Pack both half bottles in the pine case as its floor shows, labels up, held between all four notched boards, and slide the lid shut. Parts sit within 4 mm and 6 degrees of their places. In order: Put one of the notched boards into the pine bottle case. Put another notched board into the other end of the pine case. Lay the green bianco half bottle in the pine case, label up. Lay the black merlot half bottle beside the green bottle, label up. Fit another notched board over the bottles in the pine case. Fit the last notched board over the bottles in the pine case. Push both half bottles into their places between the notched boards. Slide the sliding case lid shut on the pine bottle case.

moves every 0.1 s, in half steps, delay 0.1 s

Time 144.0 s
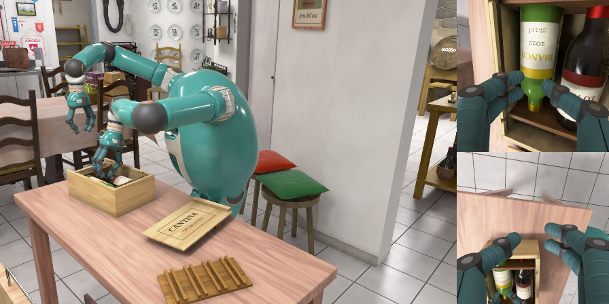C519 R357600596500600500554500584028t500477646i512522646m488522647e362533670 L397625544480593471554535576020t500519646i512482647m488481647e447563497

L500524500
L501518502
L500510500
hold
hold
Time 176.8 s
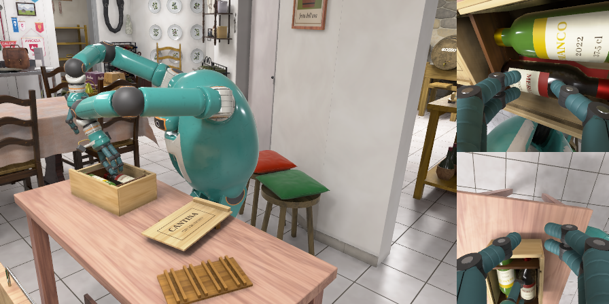C519 R357600595500600500554500584028t500477646i512522646m488522647e362533670 L402626553546587485438544565035t500530647i512478647m488477646e429556514

L504500498
L509502496
L509504496t500499500
L505506497
L498512501
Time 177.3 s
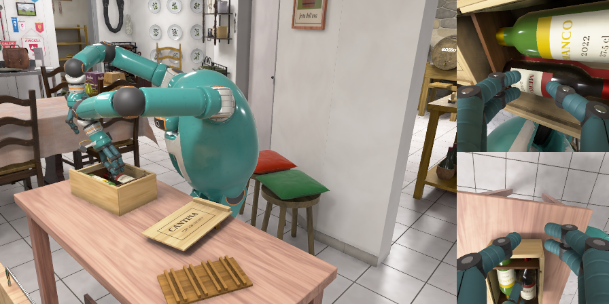C519 R357600595500600500554500584028t500477646i512522646m488522647e362533670 L403627553546587485438544565030t500525645i512478647m488477646e430556513

L495518503
L494514505
L494510505
L495506503t500505502
L496504502t500507503
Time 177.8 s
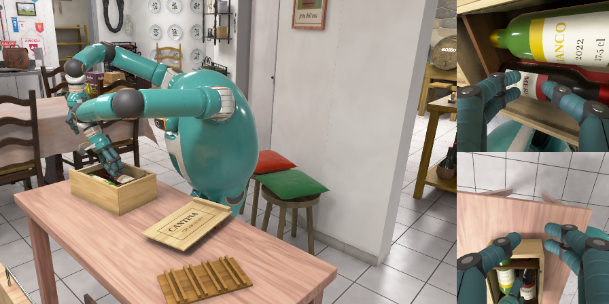C519 R357600596500600500554500584028t500477646i512522646m488522647e362533670 L402629553546587485438544565025t500519644i512478647m488477646e429557514

Lt500508503
Lt500509503
L501498502t500511503
L501492502t500512503
L504486500t500511503
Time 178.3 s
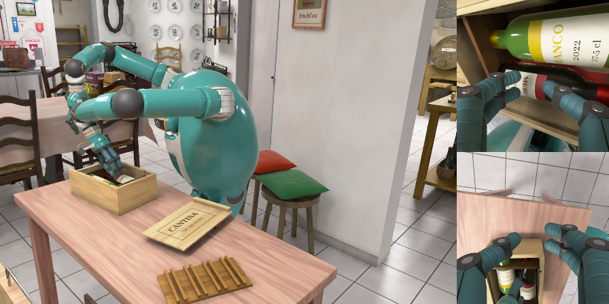C519 R357600595500600500554500584028t500477646i512522646m488522647e362533670 L401629553546587485438544565026t500520645i512478647m488477646e428557514

L506484499t500509502
L504488500t500505501
Lt500496499
L500500500t500494498
Lt500494498
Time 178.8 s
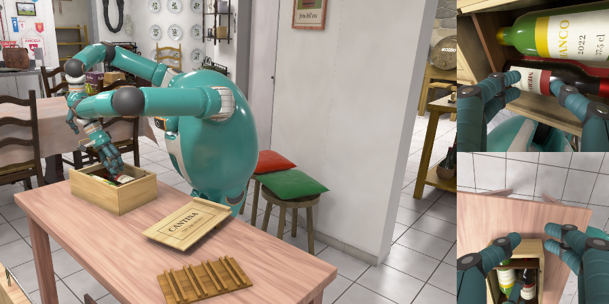C519 R357600596500600500554500584028t500477646i512522646m488522647e362533670 L402626553546587485438544565035t500529647i512478647m488477646e429555514

L502502499t500496499
L505504497
L506510495
L502516499
L496520502
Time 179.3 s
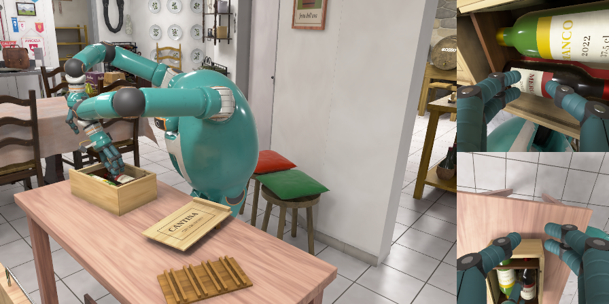C519 R357600596500600500554500584028t500477646i512522646m488522647e362533670 L403627553546587485438544565029t500524645i512478647m488477646e430556513

L493514503
L493510503t500503501
L495506503t500506502
L496506502
L496504502t500509503
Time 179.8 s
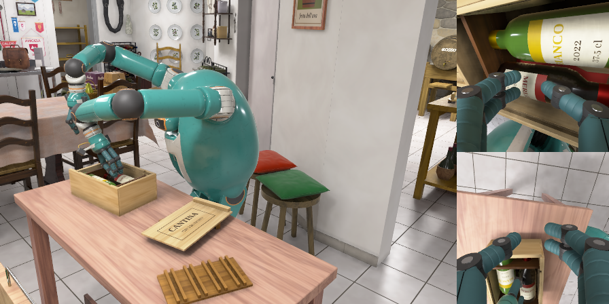C519 R357600595500600500554500584028t500477646i512522646m488522647e362533670 L401629553546587485438544565024t500519644i512478647m488477646e428557514

Lt500510503
L501498502t500511503
L503492501t500511503
L506486499t500511503
L509482500
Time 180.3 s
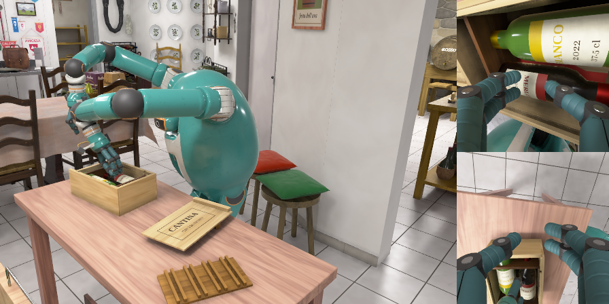C519 R357600595500600500554500584028t500477646i512522646m488522647e362533670 L401628553546587485438544565029t500523645i512478647m488477646e428557514

hold
Lt500497499
Lt500494498
Lt500494498
L499498498498500501500t500496499
